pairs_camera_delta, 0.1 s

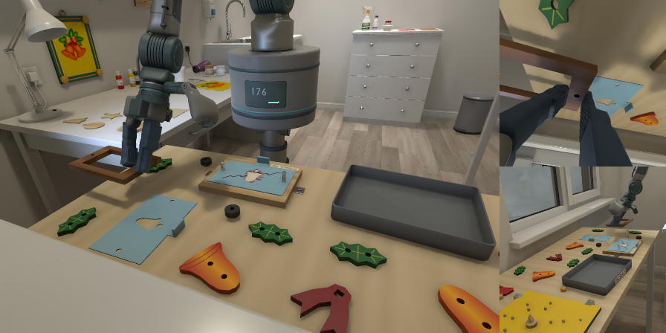R -231 1 601, -17 99 -3, 89 14 -43, 25. Base. Camera 340, -3 -88 -47

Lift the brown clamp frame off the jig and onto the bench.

position x=-16 y=+30 z=+16 rotation rx=-0.1 ry=-0.1 rz=+0.4 grip=-25
